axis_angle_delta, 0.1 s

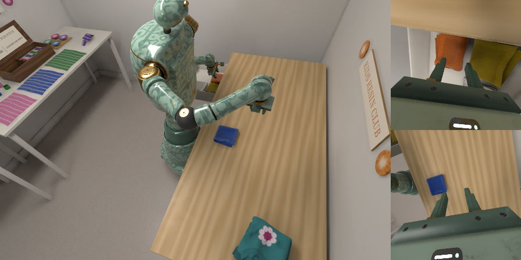R 549 -195 1155, 3 34 -94, 100 -8 1, 40. L 156 456 776, 16 40 -90, -4 -91 -41, 46. Base. Camera 562 -883 1894, -27 54 -80, 94 34 -8

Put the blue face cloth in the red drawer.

right position: 0.0 0.0 0.0
left position: 0.5 0.4 3.9; rotation: -0.74 0.18 -0.65 7.8
base: 0.0 0.0 0.0
